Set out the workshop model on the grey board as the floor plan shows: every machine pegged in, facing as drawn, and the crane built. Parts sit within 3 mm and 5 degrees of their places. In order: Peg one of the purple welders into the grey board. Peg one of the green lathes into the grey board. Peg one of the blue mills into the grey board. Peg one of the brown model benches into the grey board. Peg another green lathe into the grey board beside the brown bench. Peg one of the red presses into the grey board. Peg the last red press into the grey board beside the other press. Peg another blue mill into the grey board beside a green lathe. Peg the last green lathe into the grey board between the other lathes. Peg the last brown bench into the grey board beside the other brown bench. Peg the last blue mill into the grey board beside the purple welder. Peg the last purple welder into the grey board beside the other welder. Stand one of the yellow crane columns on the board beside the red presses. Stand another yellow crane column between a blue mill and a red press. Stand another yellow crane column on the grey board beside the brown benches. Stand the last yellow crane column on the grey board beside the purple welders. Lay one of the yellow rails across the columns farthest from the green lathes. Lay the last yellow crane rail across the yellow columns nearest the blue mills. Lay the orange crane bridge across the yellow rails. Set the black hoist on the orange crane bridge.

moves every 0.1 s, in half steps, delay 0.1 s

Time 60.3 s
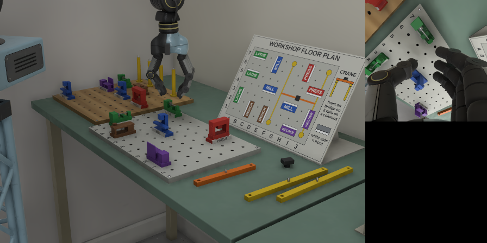C520 R486607623505600500600495503033t500470676i530527678m500527678r470527678e432439590

R422500597500446500500
R425500594500446500500
R434500583501452498500
R444500568503460499500
R458498549502472501500
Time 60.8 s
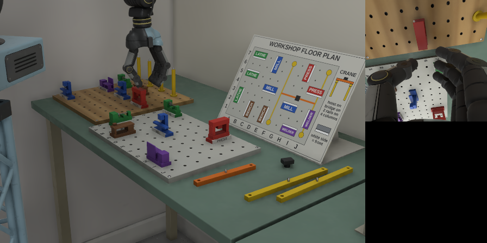C520 R466607648505600502587494550033t500470676i530527678m500527678r470527678e423441597

R476500530502484501500
R487500516502492501500
R496500507
hold
R500500500500500500500
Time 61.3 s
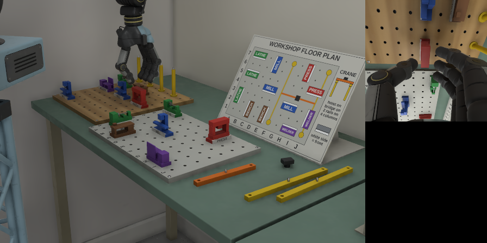C520 R461607654504600504580494559033t500470676i530527678m500527678r470527678e422441598

hold
R500502500
R501508498
R500518500
R500526500m500499500
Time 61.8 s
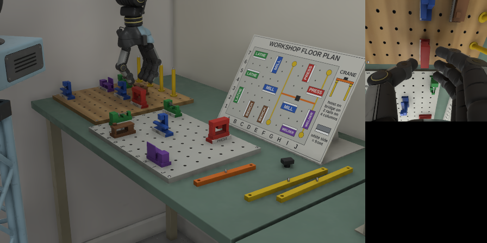C520 R461608654504600504580494559033t500470676i530527678m500527678r470527678e422443599

R500532500t500504500i500497500m500495500r500497500
R500534500t500505500i500495500m500494500r500496500
R501528498t500505500m500494499
R501518498t500505500i500495500m500494499r500496500
R502508501t500505500i500495500m500495500r500496500
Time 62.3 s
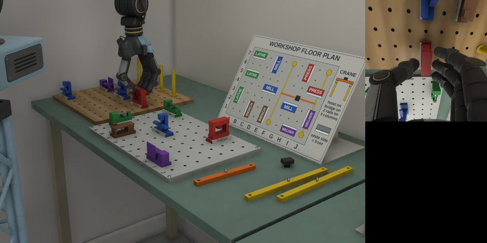C520 R461616654504600503580494559023t500475676i530523678m500521678r470524678e425448603

Rt500505500m500496500r500496500
Rt500499500i500495500m500501500r500496500
Rt500499500i500501500r500496500
Rt500502499i500499500m500498499r500501500
Rt500507498i500499499m500496499r500500499
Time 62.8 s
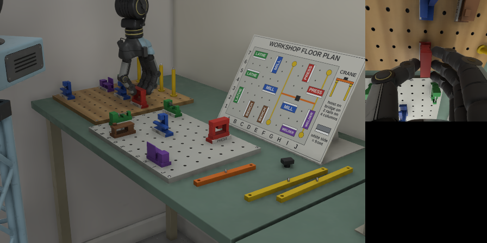C520 R461617654504600504580494559021t500476676i530519678m500520678r470519678e425448603

R498498499t500511497i500496499m500494499r500498499
R500492500t500511496i500495498r500495498
R500484500m500494498
R501466498t500509497m500493498
R502446497i500495498r500495499
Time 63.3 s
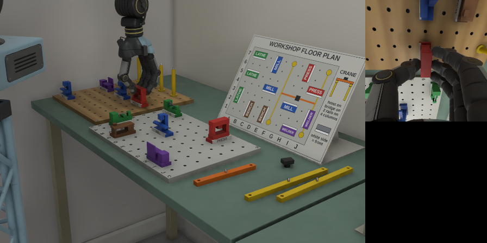C520 R461615654504600504580494559017t500479676i530519678m500519678r470520677e424445601

R508428484
R519418467
R532424447
R544444426
R556466410
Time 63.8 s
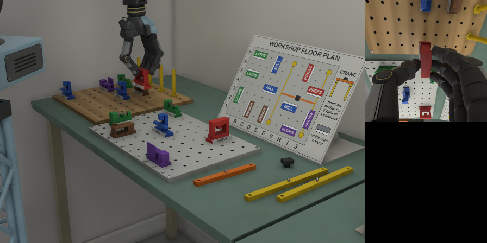C520 R466595645505600504580494559017t500478676i530519678m500519678r470520678e423431586

R564484398
R566496391
R568500389
R568500389
R566500391
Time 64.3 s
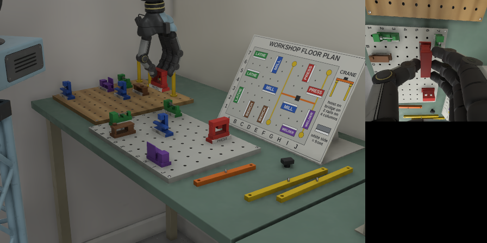C520 R484592616504600504580494559017t500478676i530519678m500519678r470520678e435426569

R566500391
R569498390
R568500389
R566500391
R565508392498500499500
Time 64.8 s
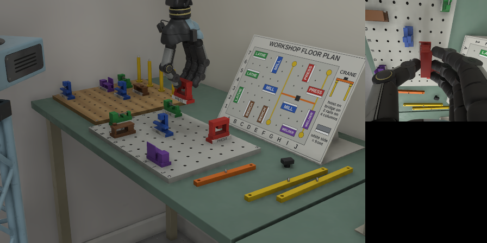C520 R503593586504600504580494559017t500478676i530519678m500519678r470520678e448425552

R565522392
R562542402
R552558417
R538564439
R525560459
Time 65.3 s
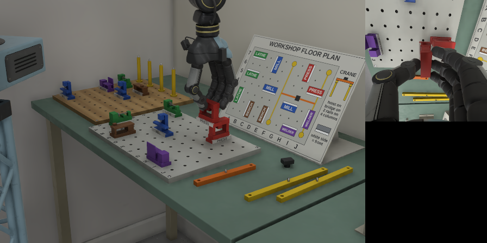C520 R519603560504600504580495559017t500478676i530519678m500519678r470520678e465433539

R515548477
R505530492
R498514499
R497504501
hold
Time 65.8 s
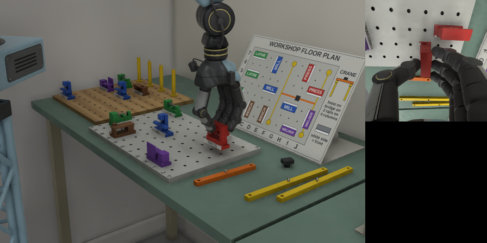C520 R521612556504600503580494559017t500478676i530519678m500519678r470520678e470439539

hold
R500500500
R500504500500502500500
R500510500
R500514500501502498500
R500514500
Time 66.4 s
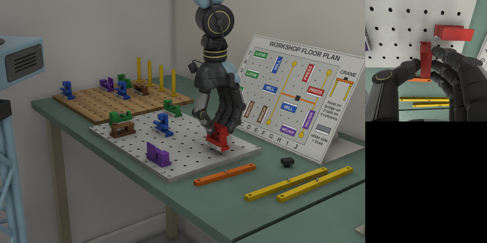C520 R522614556505600503581494559017t500478676i530519678m500519678r470520678e472440539

R500512500
R500512500
R500508500i500496499m500493497
R500506500
hold
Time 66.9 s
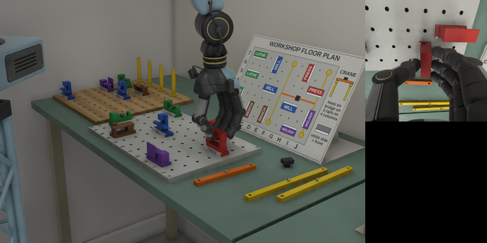C520 R522617556505600504581494558017t500478676i530519678m500519678r470520678e473442539

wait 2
R500500500t500505499i500498500m500496499r500498499
R500498500t500500501i500499500m500500501r500499500
Rt500499500i500501500m500501500r500501500
Rr500501500
Rt500499499i500501500m500501499r500501500
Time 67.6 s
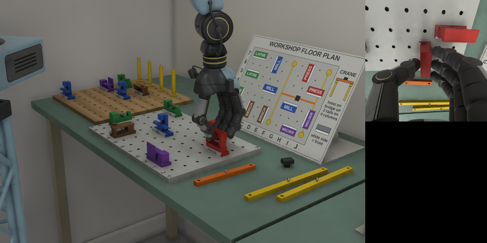C520 R522617556505600504581494558021t500476676i530520678m500520678r470521678e473442539

Ri500502500m500501500r500502500
Rt500495500i500505500m500505500r500505500
Rt500494500i500506500m500506500r500506500
Rt500495500i500505500
R500494500
R500486500i500502500
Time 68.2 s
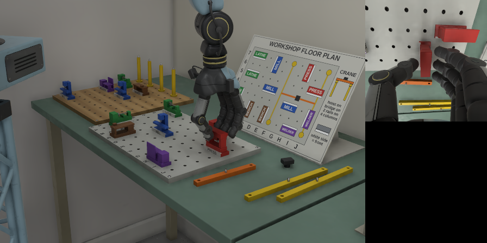C520 R522617556505600504581494558032t500471676i530526678m500526678r470526678e473441539

R497470505500496500500m500501500
R490456515500490500500
R480456530500478500500t500498500i500502500m500503500r500502500
R467468550499462502500m500502500
R454484570499446502500
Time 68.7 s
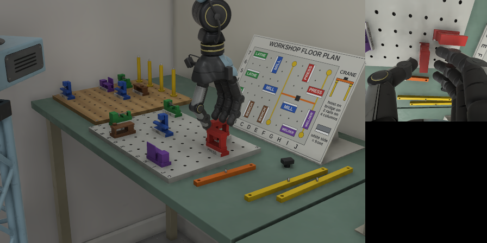C520 R518608561505600505573493568035t500470676i530528678m500528678r470528678e466434539

R444494590500434500500
R435498603500426500500
R432500608499420502500
R431500610499420502500
R432500608500420500500
